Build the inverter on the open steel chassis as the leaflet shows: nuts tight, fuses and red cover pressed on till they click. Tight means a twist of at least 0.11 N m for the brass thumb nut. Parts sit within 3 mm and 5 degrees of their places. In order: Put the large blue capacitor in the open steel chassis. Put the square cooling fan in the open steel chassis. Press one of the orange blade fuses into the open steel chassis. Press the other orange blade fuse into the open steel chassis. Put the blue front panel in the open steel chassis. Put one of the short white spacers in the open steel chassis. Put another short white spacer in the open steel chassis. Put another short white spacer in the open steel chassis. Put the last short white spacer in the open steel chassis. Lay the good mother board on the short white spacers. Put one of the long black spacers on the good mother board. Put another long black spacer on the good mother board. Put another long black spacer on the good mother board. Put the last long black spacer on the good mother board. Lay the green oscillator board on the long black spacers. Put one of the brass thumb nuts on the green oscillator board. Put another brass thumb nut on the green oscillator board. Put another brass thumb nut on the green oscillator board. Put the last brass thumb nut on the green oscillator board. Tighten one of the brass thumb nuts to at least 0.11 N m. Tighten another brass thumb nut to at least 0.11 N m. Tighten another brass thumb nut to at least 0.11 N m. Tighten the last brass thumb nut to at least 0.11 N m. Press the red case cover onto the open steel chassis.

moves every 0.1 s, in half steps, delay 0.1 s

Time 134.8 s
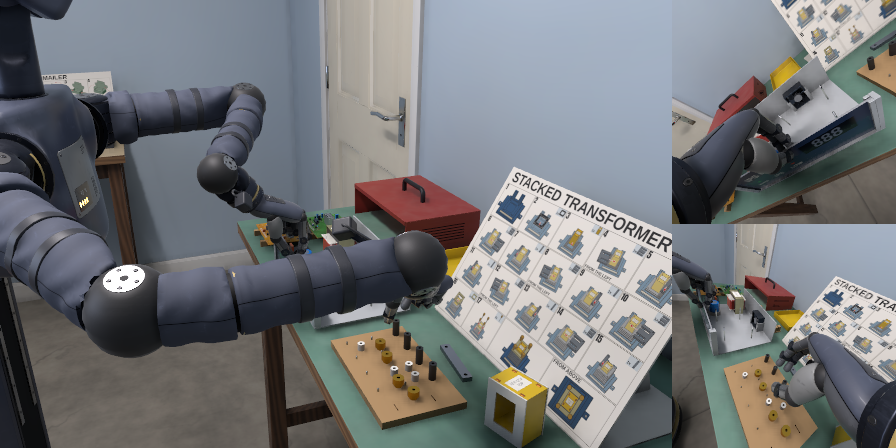C521 R521606448477591536550479584024t515527625i524566625m506566625r490541566l479539560e447572387 L477617520513599507408514464000t515461624i524447626m506447625r490457556l478459551e448556586

Lt500502500i500497500m500497500
Lt500503500i500496500m500496500
Lt500506500i500492500m500494500r500501502l500501501
Lt500504500i500494500r501503503l501502505
Lr500502506l500501504
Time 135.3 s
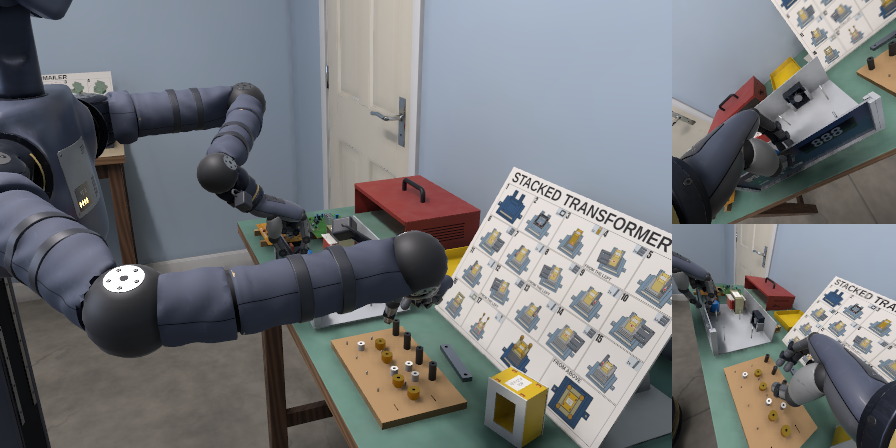C521 R521606448477591536550479584024t515527625i524566625m506566625r490541566l479539560e447572387 L477617520512599507408514464011t515466625i524441626m506441625r490458557l478459551e448556586

R500498500 L500498500r500501504l500501503
R500490500 L500490500l501501504
R500474500e500478498 L500474500t500501500r500500502l501501504e500474498
R500458500e500464498 L500458500r500500502e500460500
R498458500e500464500 L498458500r500500502e500462500
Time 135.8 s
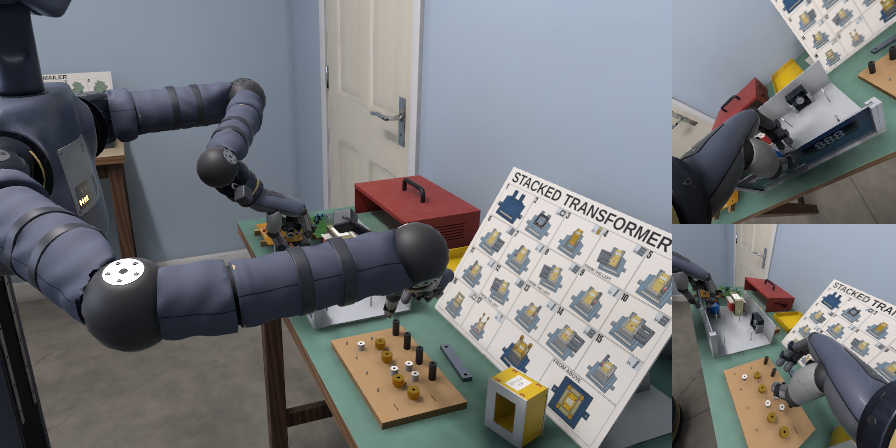C521 R521602448477591536550479584024t515527625i524566625m506566625r490541566l479539560e447570386 L478613520513599507408514464014t515468625i524439626m506439625r490460563l479461558e448553586

R498460500e498464500 L500460502r500500502l500500501e500462500
R500462502e500462500 L500462500r500500502e500462500
R500466500e500466500 L500468500r500500502e500466500
R500478500e500470500 L500478500e502470499
Re500484502 Le500486498
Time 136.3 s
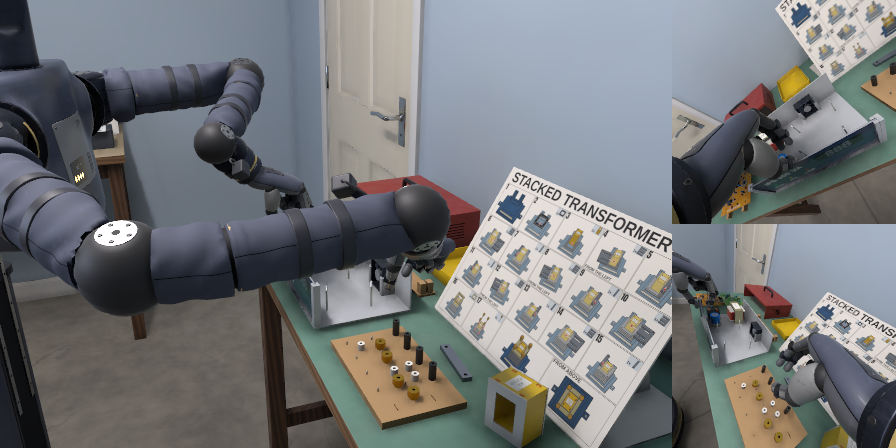C521 R521592448477591536550479584024t515527625i524566625m506566625r490541566l479539560e447560386 L477603520513599507408514464014t515468625i524439626m506439625r490460566l478461559e448543587

hold
hold
hold
hold
B500500504
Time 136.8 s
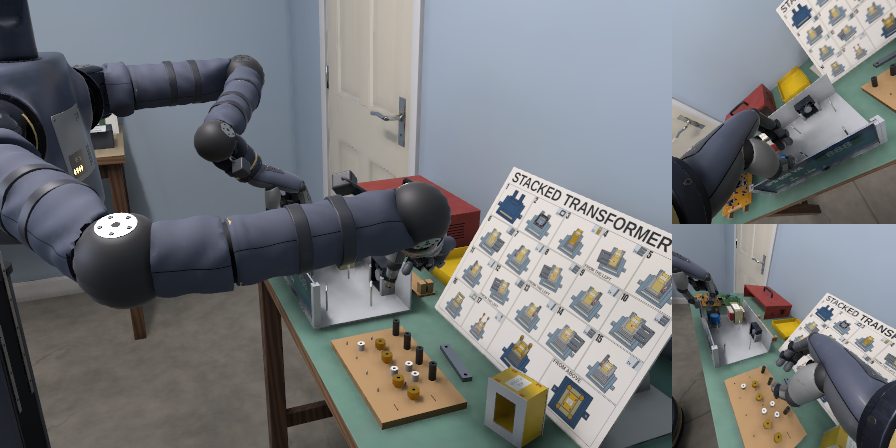C521 R521592448477591536550479584024t515527625i524566625m506566625r490541566l479539560e447558387 L477603520512599507408514464014t515468625i524439626m506439625r490460566l478461559e448541586

B500500516
B500500533
R501500506 B500500548
L499500506 B500500559
R499498506 L499500506 B500500564
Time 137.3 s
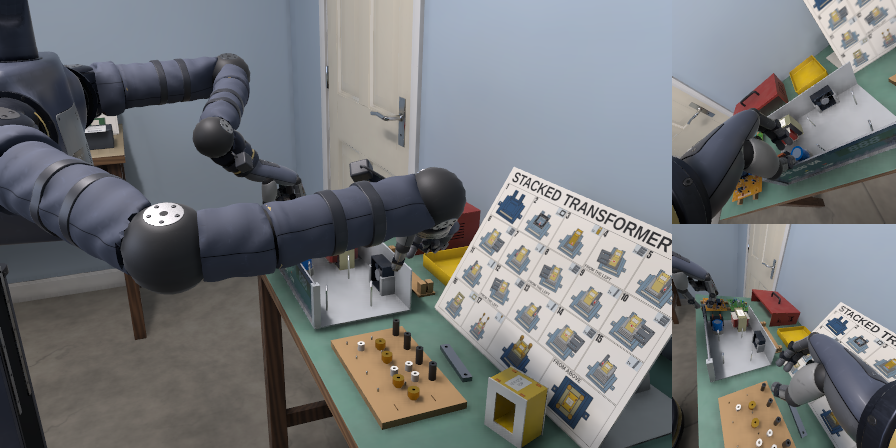C521 R525592466473590533540479589024t515527625i524566625m506566625r490541566l479539560e456558395 L474602533512599508412514454014t515468625i524439626m506439625r490460566l478461559e439541594

R500498502 B500500562
B500500554
B500500542
B500500526
R499500496 L501498496 B502500507
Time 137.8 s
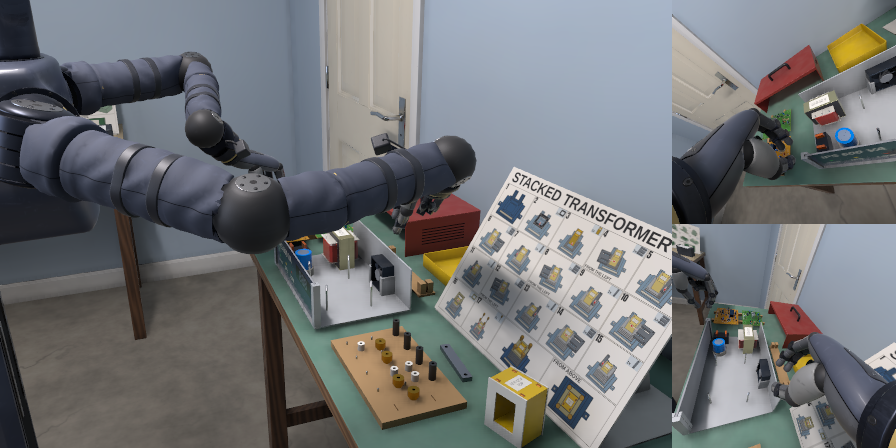C521 R527592500467591527521480596024t515527625i524566625m506566625r490541566l479539560e475558418 L463602555510599510423514438014t515468625i524439626m506439625r490460566l478461559e415541608

R499500494 B510500486
L503500497 B522499466
R507504496 B531499454
L511506498 B532499453
R504504499 B526499462
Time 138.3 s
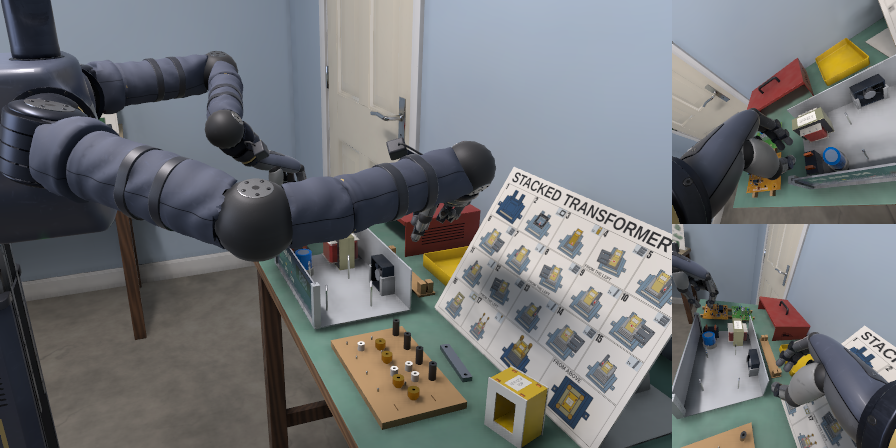C521 R536592487470591530530479593024t515527625i524566625m506566625r490541566l479539560e477558412 L478602548511599509418514445014t515468625i524439626m506439625r490460566l478461559e431541607

R494496499 L494496499 B515500478
hold
R488492505 L487494503
hold
hold
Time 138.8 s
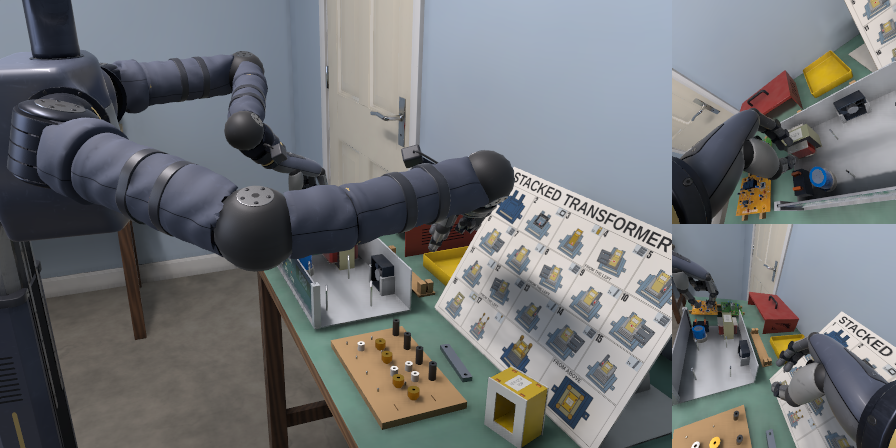C521 R540591479472591532535479591024t515527625i524566625m506566625r490541566l479539560e478558407 L485602543511599509415514450014t515468625i524439626m506439625r490460566l478461559e446541604

hold
hold
hold
hold
hold
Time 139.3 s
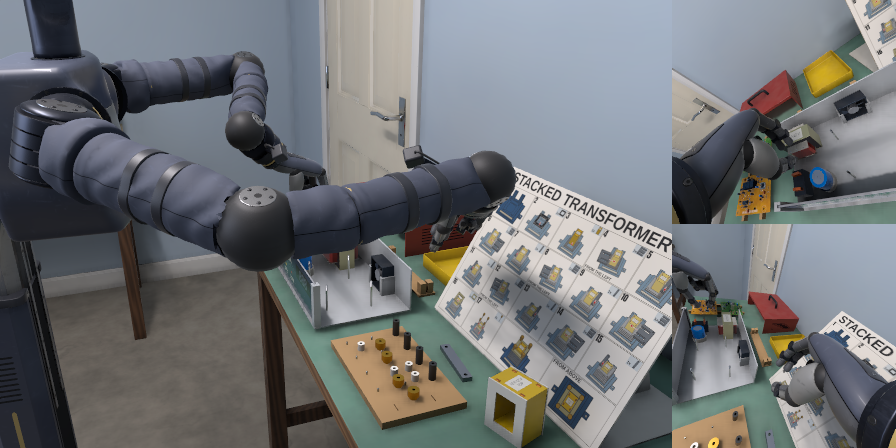C521 R541592480472591531535479591024t515527625i524566625m506566625r490541566l479539560e478558407 L486602544511599509415514450014t515468625i524439626m506439625r490460566l478461559e446541604

R489508495497496497500 L501486506498504500500
R472516487494490492500 L496476518496508499500
R449524480489484485500 L487482544492518500500
R432532475485478478500 L479496569486528499500e395492602
R418542472481472475500 L474506590482536498500e353488615
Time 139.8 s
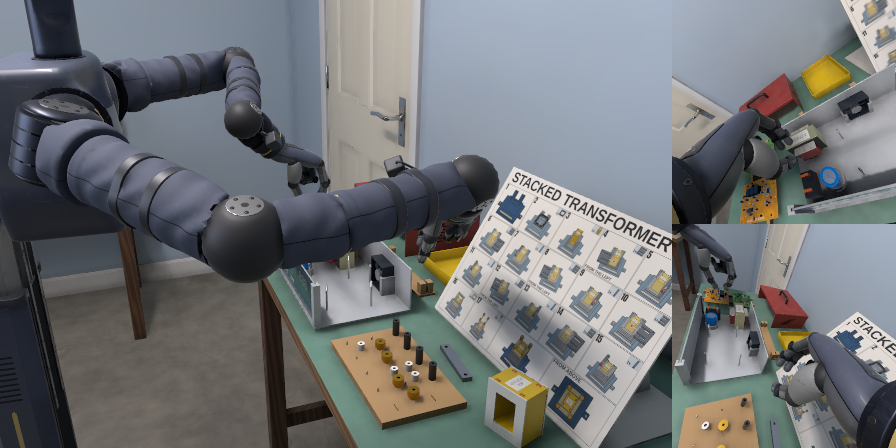C521 R533596476477595523525483595024t515527625i524566625m506566625r490541566l479539560e475558402 L485599550512599503410512458014t515468625i524439626m506439625r490460566l478461559e439539612

R412546471482468473500 L472508598480542497500e320496609
R417556470483470475500 L470506600478544499500
R425566470483474477500 L470508598478544499500
R446566477487482485500 L477506589480540497500
R472558487494490492500 L482504574484532496500
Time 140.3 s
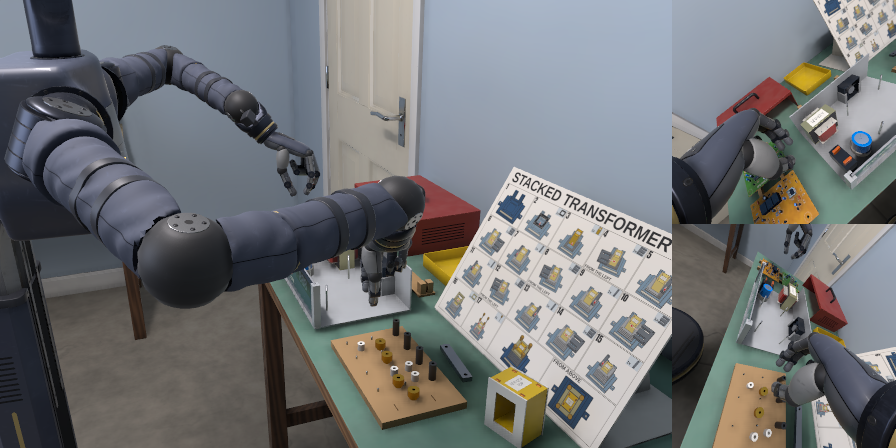C521 R512612467497600503497497600024t515527625i524566625m506566625r490541566l479539560e463559388 L477601575510597480401509494014t515468625i524439626m506439625r490460566l478461559e394540637

R489556495497494497500 L487504563486526497500
R493554496499496498500 L488506559488526499500
R495544497e500508502 L488506559488526499500
R496534499 L484506558488526499500
R498526500 L486508550488522497500
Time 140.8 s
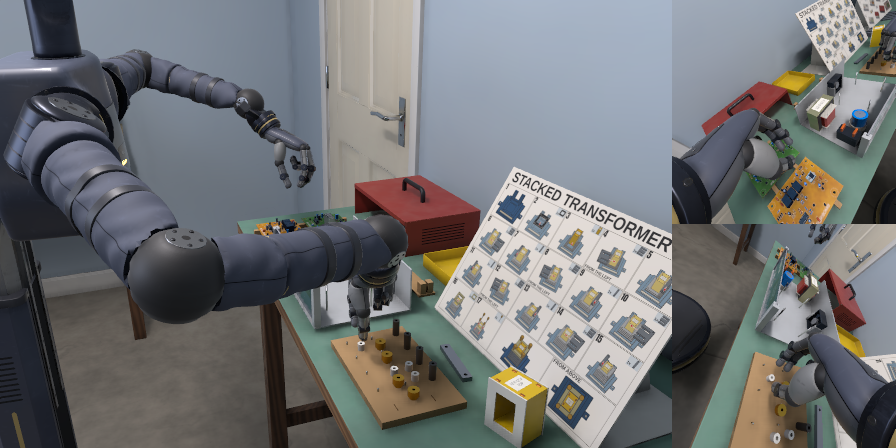C521 R509626466500600500492500600024t515527625i524566625m506566625r490541566l479539560e460562386 L473602592504594465402511518014t515468625i524439626m506439625r490460566l478461559e374542638

R500514500 L493520529492514498500
L497526514496508499500
hold
L500504500
hold
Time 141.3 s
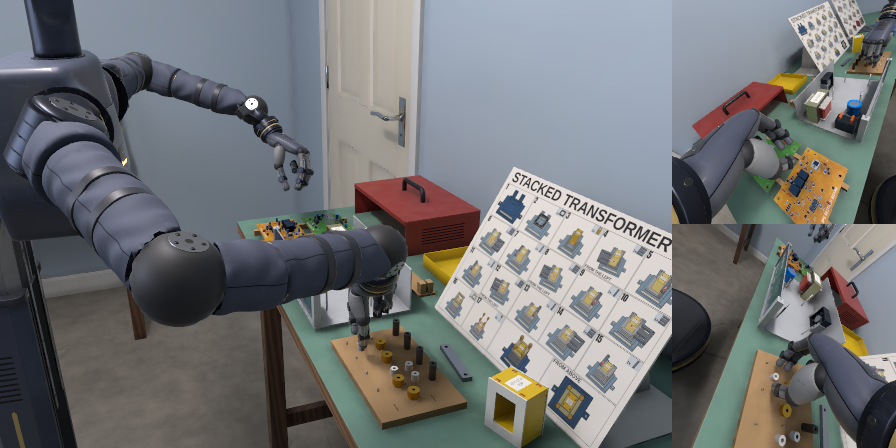C521 R509628466500600500492500600024t515527625i524566625m506566625r490541566l479539560e460563387 L471606598502592460405514527014t515468625i524439626m506439625r490460566l478461559e373543638

R500500500
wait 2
R500508502t500503500i500498500m500498500
R498514501t500506500i500495500m500495500
R498516501
R500516500t500505500i500495500m500495500
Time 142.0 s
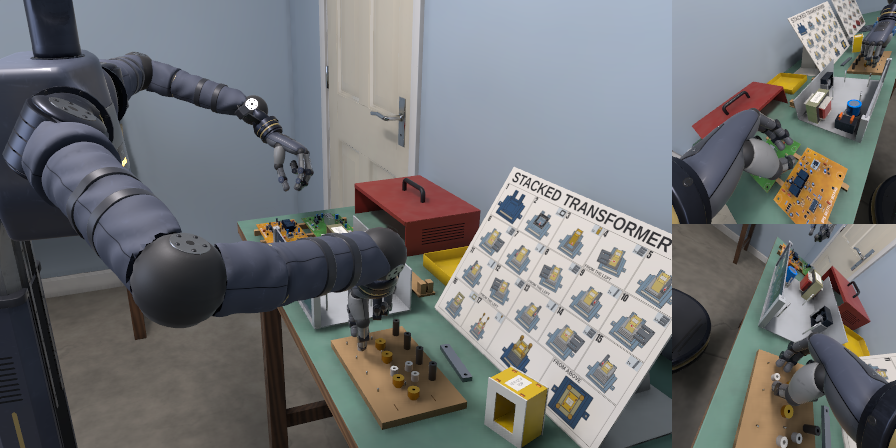C521 R509630466500600500492500600019t515530625i524564625m506564625r490541566l479539560e460564387 L471607598502592461405514527014t515468625i524439626m506439625r490460566l478461559e373543638

Rt500505500i500495500m500495500
Rt500505500i500495500m500495500
Rt500505500i500495500m500495500
R500500500t500505500i500494500m500495500
Rt500503499i499499499m500499499
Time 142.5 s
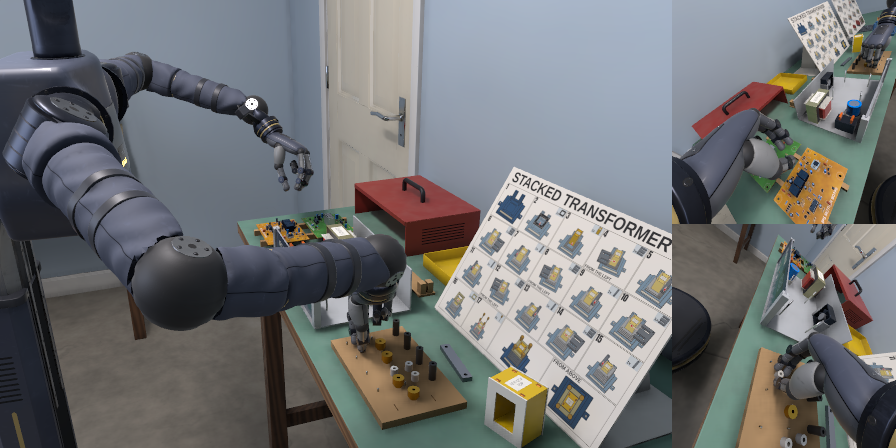C521 R509632466500600500492500600005t515537625i524557626m506556626r490541566l479539560e460565387 L471607598502592461405514527014t515468625i524439626m506439625r490460566l478461559e373543638

Rt501507497i499498498m500498498r500500498l500500498
Rt501509496i499498498m500498498r500500497l501500497
Ri499496499m500496498r500500497
R500498500t500507498i499495499r500500497l501501497 Lt500503500i500496500m500496500
R500488500r500500497 Lt500512500i500488500m500488500
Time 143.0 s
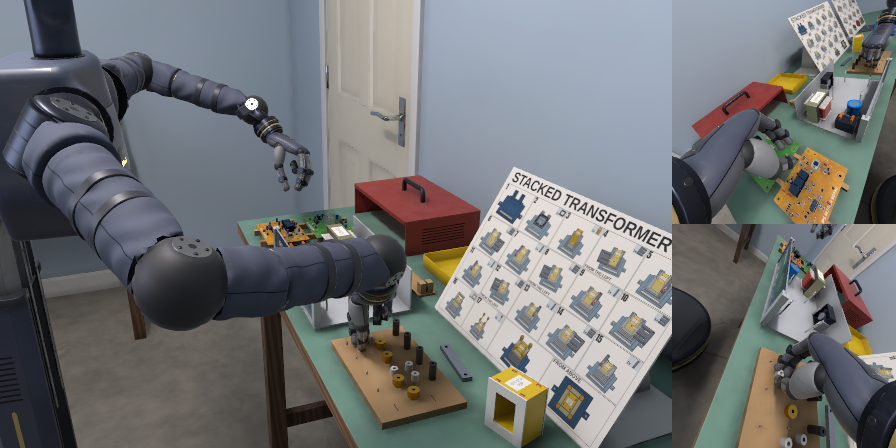C521 R509632466500600500492500600003t515539624i524557625m506556625r490540563l479539557e460565387 L471607598502592461405514527014t515468625i524439626m506439625r490460566l478461559e373543638

R500476502 Lt500520500i500480500m500480500
R500462502500502500500t501507498r500500497l500500498 Lt500525500i500476500m500476500
R499456506500508500500 Lt500526500i500475500m500474500
R498466524500522500500 Lt500519499i500482499m500481499
R496482540500538500500r500501499l500501499 Lm500490499
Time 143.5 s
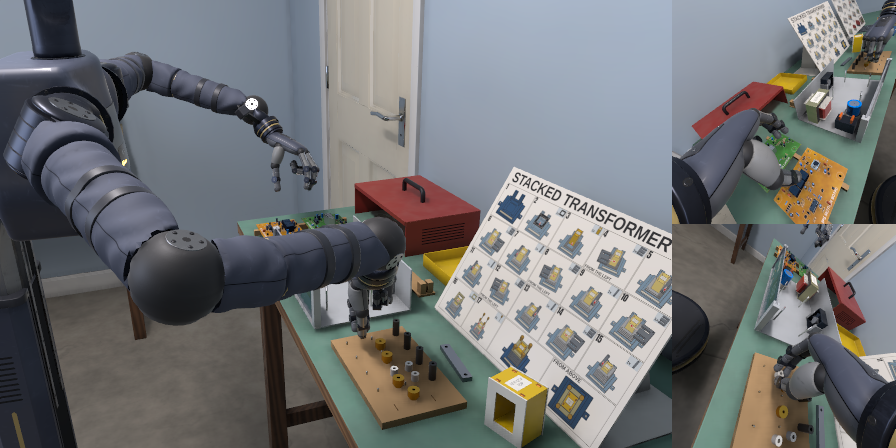C521 R509625467500600500495500600003t515538624i524556625m506556625r490540559l479540554e460562386 L471607598502592461405514527071t515496625i524410626m506410626r490460566l478461559e373543638

R496490552500548500500
R496492559500554500500 Li500499500
R495494563500558502500r499501499l500501499
R495494563500560500500e527510531
R495494563500558500500
